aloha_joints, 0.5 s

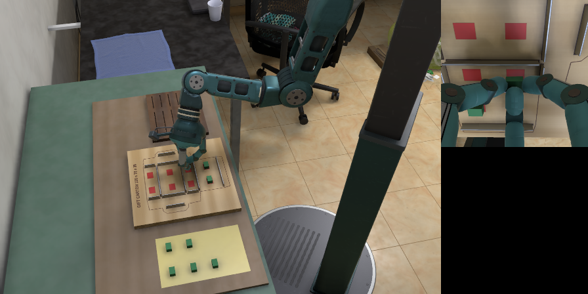R joints -30 6 98 37 -87 114, 354 237 60, 0 1 -100, 16 -99 -1, 10, tips 0 -18 152, 16 9 153, 3 -2 143. Torso joints 766. Base. Camera -134 980 1016, 33 -62 -71, -89 -46 0
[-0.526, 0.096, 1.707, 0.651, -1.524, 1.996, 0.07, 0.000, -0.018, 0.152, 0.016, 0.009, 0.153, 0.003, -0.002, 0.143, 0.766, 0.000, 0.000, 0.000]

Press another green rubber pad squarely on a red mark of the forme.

[-0.526, 0.095, 1.673, 0.648, -1.498, 1.975, 0.00, 0.000, -0.012, 0.149, 0.008, 0.005, 0.149, 0.003, -0.001, 0.143, 0.766, 0.000, 0.000, 0.000]
